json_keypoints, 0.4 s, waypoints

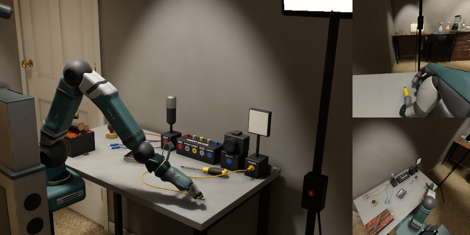R 322 -495 24, 64 -20 -74, -30 -95 0, 23, tips 16 20 106, 17 74 108, 6 43 74. Camera -636 -1294 669, 70 66 -28, 69 -73 1
{"arm": {"points": [245.2, -470.9, 112.3, 328.9, -474.7, 23.8, 315.8, -516.0, 23.7], "thumb": [16.1, 20.2, 106.5], "index": [16.5, 73.7, 108.0], "middle": [6.5, 43.5, 74.3]}}

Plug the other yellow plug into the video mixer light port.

{"arm": {"points": [258.5, -477.5, 89.8, 342.7, -480.5, 1.7, 330.1, -522.2, 1.7], "thumb": [16.0, 20.0, 106.5], "index": [16.6, 73.8, 108.0], "middle": [5.7, 43.5, 74.2]}}
